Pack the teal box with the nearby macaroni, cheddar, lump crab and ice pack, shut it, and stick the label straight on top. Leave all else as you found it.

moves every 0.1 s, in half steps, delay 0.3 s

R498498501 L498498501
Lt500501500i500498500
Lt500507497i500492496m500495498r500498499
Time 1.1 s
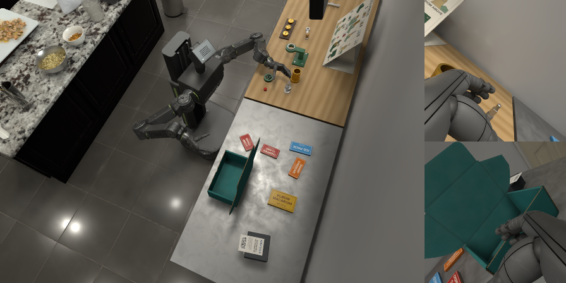C564 R470845412596520517514515402081t513490603i518589604m503590605r489590602l476588586e366874452 L577858524515516402401499485081t513510603i518411604m503411605r489410602l476412586e547888628

Lt500514493i500488493m500490494r500492496l500496497
L499500503t499517489i500483489m500482488r500488493l499491493
Lt500515488i500484488m500487490r500482487l498485486
Lt499508492m500491493r500487490
Lt501504496i500493493m500494495l499491491
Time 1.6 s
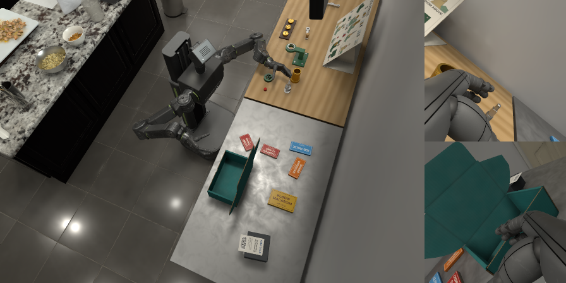C564 R470845412596520517514515402081t513490603i518589604m503590605r489590602l476588586e366874452 L577858524515516402401499485081t513516601i518407602m503406603r489408601l476412585e548888628

Lt500501498i500497496r500496497
Ll499497497
R499498503 L498496501t500501499r500499499l499497496
R499492503e500494500 L498492501l499497496e500494500
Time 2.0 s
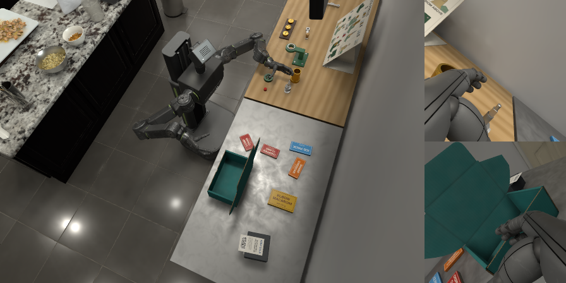C564 R470845412596520517514515402081t513490603i518589604m503590605r489590602l476588586e366874452 L577858524515516402401499485081t512530590i518391591m503392593r489391589l475399575e547888628

R499486503e500486500 L498484501e501486497
R498476501e498476501 L499476503e498476501
R498468501e498468501 L499468503e498468501
R498460501e498460501 L499460503l499498497e498460501
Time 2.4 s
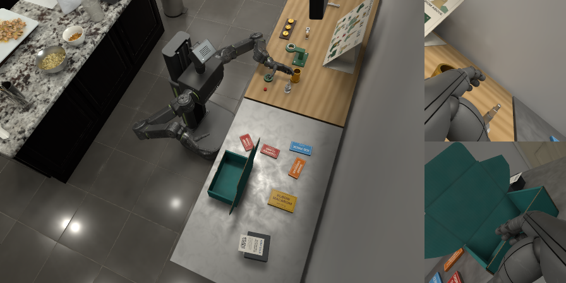C564 R470845412596520517514515402081t513490603i518589604m503590605r489590602l476588586e366874452 L577858524515516402401499485081t513531589i518390590m503389591r489389588l475397572e548888628

R499452503e500452500 L498452501e500452500
R499444503e500446500 L498446501e500446500
R499438503e502440499 L498438501e502440499
R498430501e502438496 L498430501e504440495
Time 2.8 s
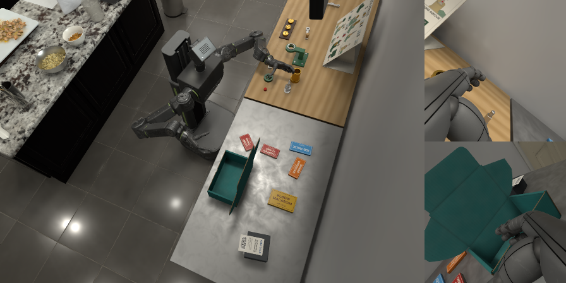C564 R470839412596520517514515402081t513490603i518589604m503590605r489590602l476588586e366867452 L577852524515516402401499485081t513531589i518390590m503389591r489389588l475397572e547881628

R498430501e502438496 L498430501e504438495
R498432501e502440496 L498432501e502440496
R499436503e502440499 L499436503e502440499
R498442504e500446500 L499442503e500446500
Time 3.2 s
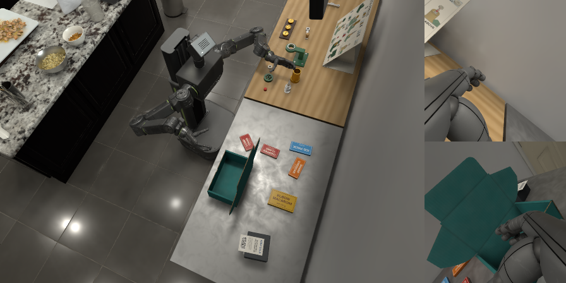C564 R470828412596520517514515402081t513490603i518589604m503590605r489590602l476588586e366857451 L577842524515516402401499485081t513531589i518390590m503389591r489389588l475396572e548872628

R498442504e500444500 L499442503e500444500
R498444501e498446501 L498444501e498444501
R498440501e500442500 L498440501e500442500
R498440501e500440500 L498440501e500442500
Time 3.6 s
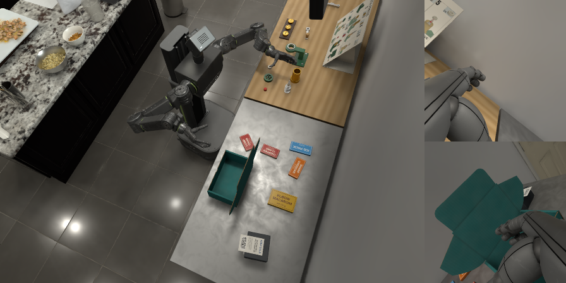C564 R470818412596520517514515402081t513490603i518589604m503590605r489590602l476588586e366848451 L577831524515516402401499485081t513531589i518390590m503389591r489389588l474396572e548862627

R499438503e500440500 L499438503e500440500
R499442503e498440501 L499442503e499442503
R499444503e498444501 L499444503e499444503
R498446501e498446501 L498446501e498446501
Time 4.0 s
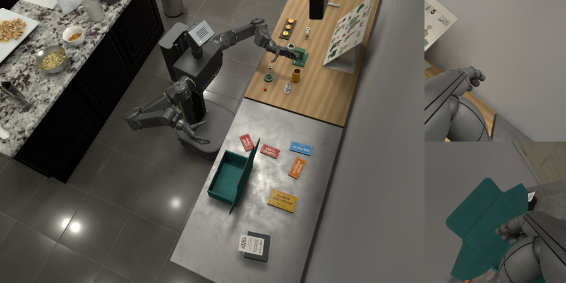C564 R470810412596520517514515402081t513490603i518589604m503590605r489590602l476588586e366841451 L577823524514516402401499485081t513531589i518390590m503389591r489389588l474396571e548855627

R498442501e500446500 L498442501e500444500
R498440501e500442500 L497440502e500442500
R498442504e498442501 L498442504e498442501
R498440504e500442500 L498442504e500442500
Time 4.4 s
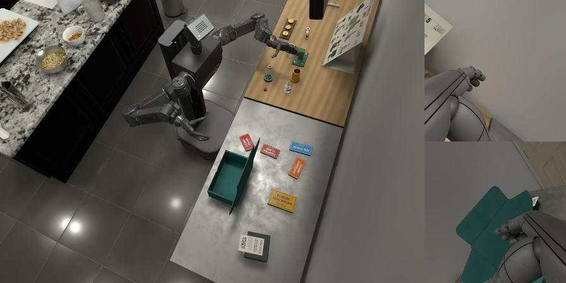C564 R470800412596520517514515402081t513490603i518589604m503590605r489590602l476588586e366831451 L577813524515516402401499485081t513531589i518390590m503389591r489389588l474396571e548845628

R498446504e500448500 L499448503e500448500
R498448501e500450500 L498448501e502450499
R498450501e500452500 L498448501e502452499
R498452501e500452500 L498452501e500452500
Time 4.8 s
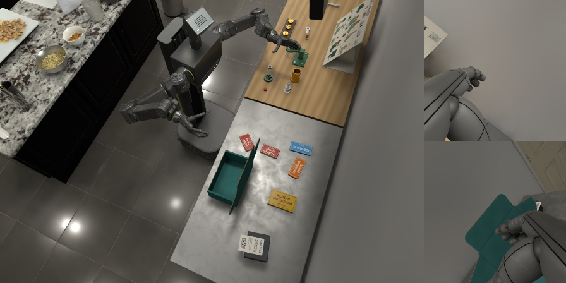C564 R470789412596520517514515402081t513490603i518589604m503590605r489590602l476588586e366819451 L577803524515516402401499485081t513531589i518390590m503389591r489389588l474396571e548833628

R499452503e500454500 L499452503e498454501
R499448503e500450500 L499450503e498450501
R499444503e500446500 L499444503e500446500
R497446502e498446501 L498446501e500446500
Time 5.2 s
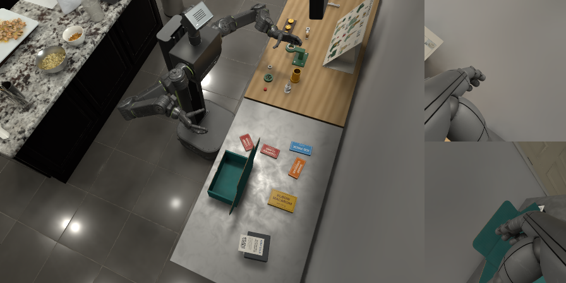C564 R470781412596520517514515402081t513490603i518589604m503590605r489590602l476588586e366811451 L577795524515516402401499485081t513531589i518390590m503389591r489389588l474395571e548825628

R497444502e500446500 L498444501e500444500
R497440502e500444500 L497440502e500442500
R499440503e500440500 L498438504e500440500
R499444503e500442500 L498442504e500444500
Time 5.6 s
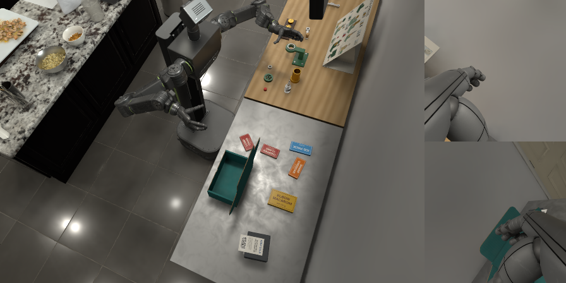C564 R470773412596520517514515402081t513490603i518589604m503590605r489590602l476588586e366802451 L577786524515516402401499485081t513531589i518390590m503389591r489389588l474395570e548817627

R499446503e500446500 L499446503e500448500
R498446504e500448500 L498448501e500448500
R498444501e500446500 L498444501e500446500
R498444501e498444501 L498444501e498444501
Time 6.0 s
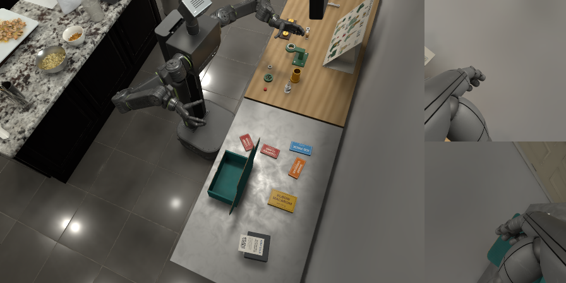C564 R470764412596520517514515402081t513490603i518589604m503590605r489590602l476588586e366795451 L577777524515516402401499485081t513531589i518390590m503389591r489389588l474395570e548809628

R498444501e499442503 L498444504e498442504
R498448504e498444504 L498448504e498444504
R498454504e496448505 L498454504e496448505
R498460504e496456505 L498462501e496454505
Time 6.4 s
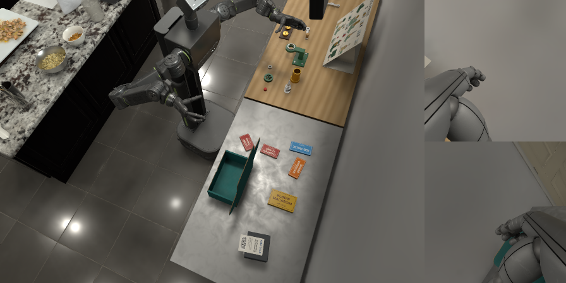C564 R470755412596520517514515402081t513490603i518589604m503590605r489590602l476588586e366786451 L577768524515516402401499485081t513531589i518390590m503389591r489389588l474395570e548800627

R499468503e498466504 L498470501e498464504
R499478503e498478501 L498478501e499476503
R498488501
hold
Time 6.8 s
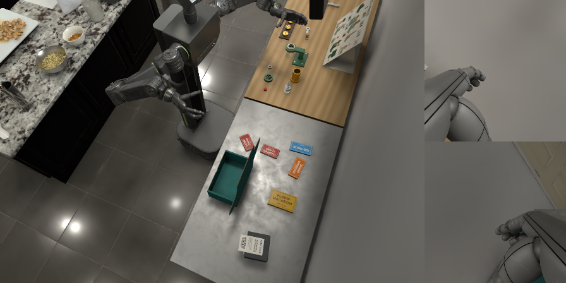C564 R470747412596520517514515402081t513490603i518589604m503590605r489590602l476588586e366776452 L577760524515516402401499485081t513531589i518390590m503389591r489389588l474395570e547790628

hold
hold
hold
R498490504e500492500 L498490504e500492500
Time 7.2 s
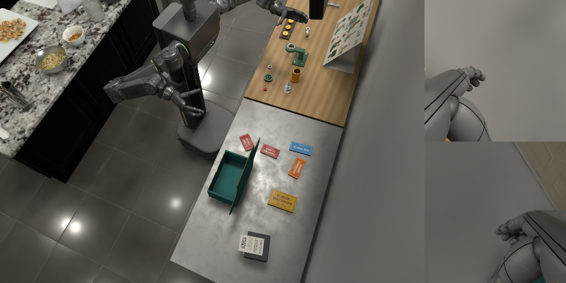C564 R470745412596520517514515402081t513490603i518589604m503590605r489590602l476588586e366775452 L577758524515516402401499485081t513531589i518390590m503389591r489389588l474395570e547788628

R498474504e500476500 L498474504e500478500
R499456503e500458500 L499456503e500460500
R499442503e502446499 L499442503e502446499
R499436503e502444496 L498436501e502444496
R497440502e500444500 L497440502e502444499
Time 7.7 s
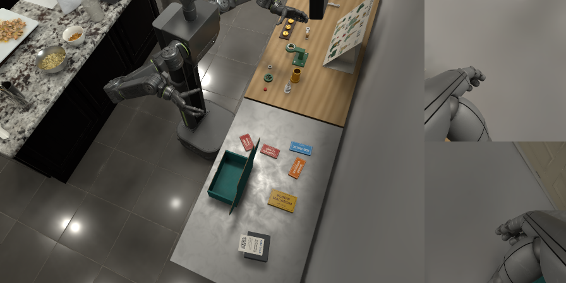C564 R470743412596520517514515402081t513490603i518589604m503590605r489590602l476588586e366772452 L577756524515516402401499485081t513531589i518390590m503389591r489389588l474395570e548786628

R497454502e498450504 L497454502e498450504
R497474502
hold
L499496503
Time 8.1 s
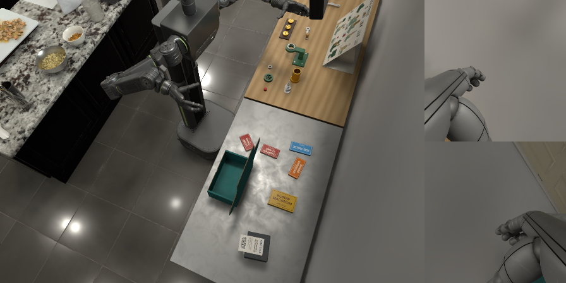C564 R470733412596520517514515402081t513490603i518589604m503590605r489590602l476588586e366762451 L577746524515516402401499485081t513531589i518390590m503389591r489389588l474395570e548776628

R499496503
hold
hold
hold
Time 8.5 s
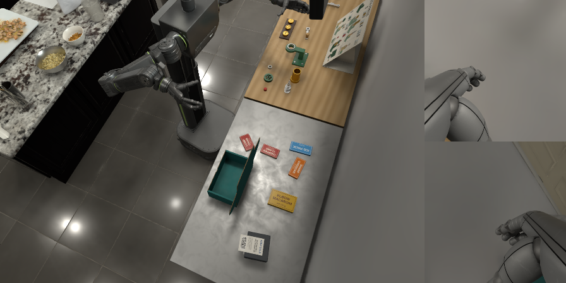C564 R470731412596520517514515402081t513490603i518589604m503590605r489590602l476588586e365760452 L577744524515516402401499485081t513531589i518390590m503389591r489389588l474395570e547774628

B502498499
B506493496
B511485492
B517477487
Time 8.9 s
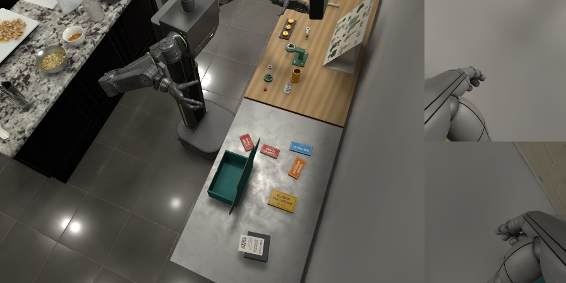C564 R470731412596520517514515402081t513490603i518589604m503590605r489590602l476588586e366760452 L577744524515516402401499485081t513531589i518390590m503389591r489389588l474395570e548774628

B523470483
B529463480
B533457477
B536453474
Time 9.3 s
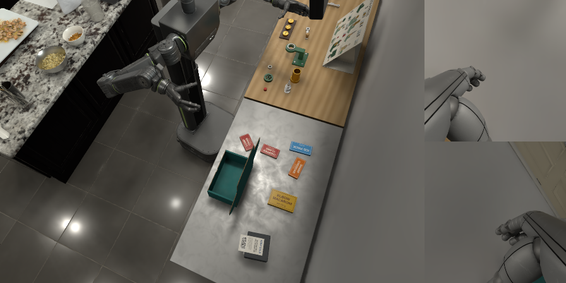C564 R466730404597520514511514402081t513490603i518589604m503590605r489590602l476588586e363760444 L577744513512516402401499488081t513531589i518390589m503389591r489389588l474395570e551775613

B539449471
B541445470
B543443469
B544442468
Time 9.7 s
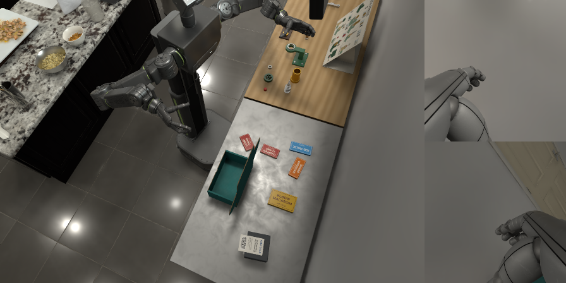C564 R458731379598520508505515401081t513490603i518589604m503590605r489590602l476588586e357760426 L576744480505516401400499495081t513531589i518390590m503389591r489389588l474395570e557774582

B544442468
B543443469
B541446470
B538449471
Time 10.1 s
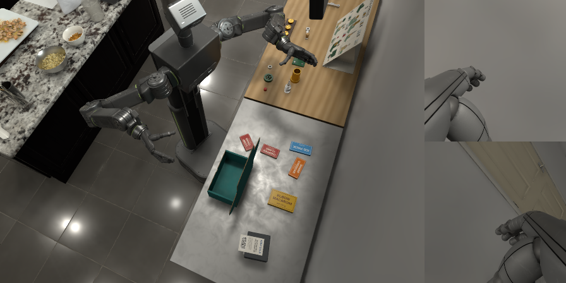C564 R446731352598520500497515401081t513490603i518589604m503590605r489590602l476588586e350760410 L571744444497516401400499503081t513531589i518390590m503389591r489389588l474395570e560774552

B535453474
B531459477
B527465481
B522472484
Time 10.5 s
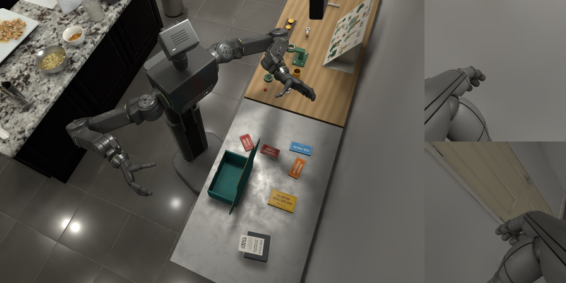C564 R429731324598520491488515402081t513490603i518589604m503590605r489590602l476588586e339760390 L562744404489516402401499511081t513531589i518390590m503389591r489389588l474395570e561774513

B517479488
B511486492
hold
hold
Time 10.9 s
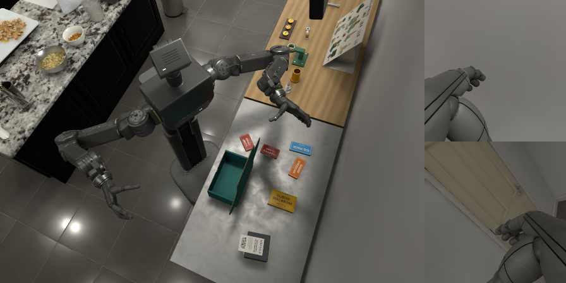C564 R416731305597520485482515403081t513490603i518589604m503590605r489590602l476588586e330760376 L554744376482516403402499518081t513531589i518390590m503389591r489389588l474395570e559774484

hold
hold
L500500500
hold
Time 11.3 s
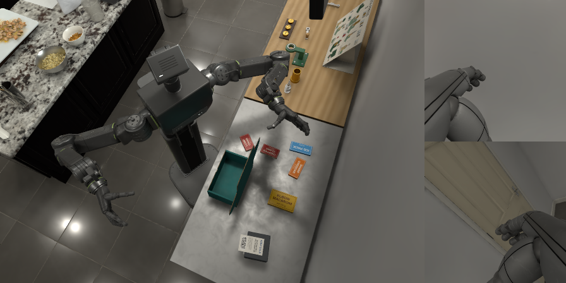C564 R414731303597520484481515403081t513490603i518589604m503590605r489590602l476588586e329760375 L553744373482516403402499518081t513531589i518390590m503389591r489389588l474395570e559774482

hold
hold
hold
hold
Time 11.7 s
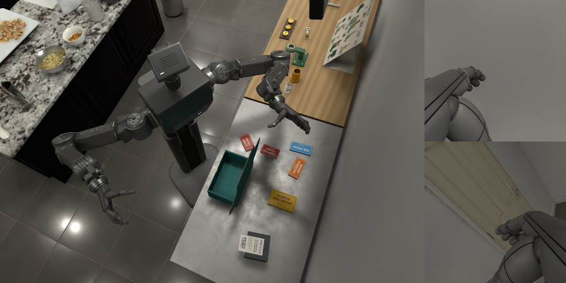C564 R415731302597520484481515403081t513490603i518589604m503590605r489590602l476588586e329760374 L553744373482516403402499519081t513531589i518390590m503389591r489389588l474395570e559774481

hold
hold
hold
L500522493509510495500t500495504i500505504m500505504r500505504l502505505
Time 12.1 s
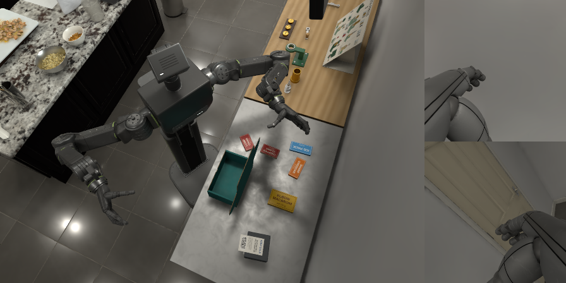C564 R414731303597520484481515403081t513490603i518589604m503590605r489590602l476588586e329760375 L553744373482516403402499518081t513531589i518390590m503389591r489389588l474395570e559774481

L503548482520522491500t500490508i500510508m500511508r500510508
L505580469532536483500t500493507i500501501m500501500r500505504l501503503
L506600459541546476500t500486508i500506504m500503501r500504503l500501501
L504612451546550468500t500502499i500503502m500503503r500503502l500501501
